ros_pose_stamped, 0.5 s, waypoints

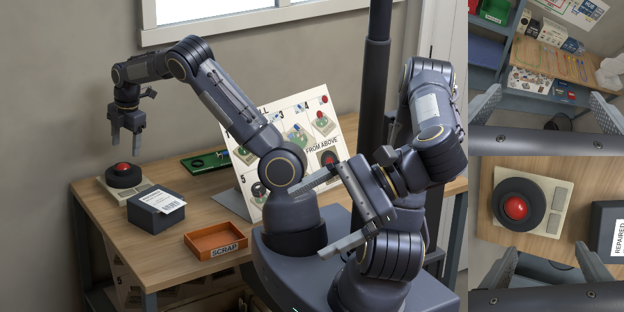R 273 -700 175, 6 -7 -100, -36 93 -9, 72. L 347 332 520, 84 -29 -45, -10 -91 40, 110. Base. Camera 943 1181 1172, -42 -78 -46, -88 48 0
right_pose: {position: {x: 0.2729, y: -0.6996, z: 0.1749}, orientation: {x: -0.185, y: 0.981, z: -0.041, w: 0.025}}
right_gripper: {position: 0.0720}
left_pose: {position: {x: 0.3474, y: 0.3319, z: 0.5197}, orientation: {x: 0.851, y: 0.055, z: 0.481, w: 0.204}}
left_gripper: {position: 0.1100}
base: {forward: 0.0000, left: 0.0000, turn_left: 0.000}

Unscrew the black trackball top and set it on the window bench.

right_pose: {position: {x: 0.2608, y: -0.7725, z: 0.1019}, orientation: {x: -0.135, y: 0.991, z: 0.001, w: 0.000}}
left_pose: {position: {x: 0.3473, y: 0.3318, z: 0.5197}, orientation: {x: 0.851, y: 0.055, z: 0.482, w: 0.204}}
